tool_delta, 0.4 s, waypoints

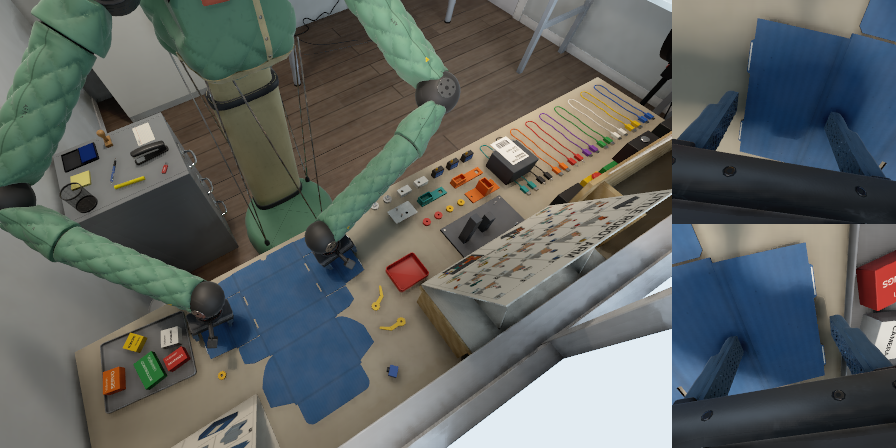R -406 1004 224, -24 96 -13, -83 -28 -49, 86. L -27 1004 447, 24 96 14, -83 27 -49, 86. Base. Camera 1033, -4 87 49, 100 4 0

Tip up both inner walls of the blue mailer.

R499499512531500500500 L500501512469500500500 B500500500
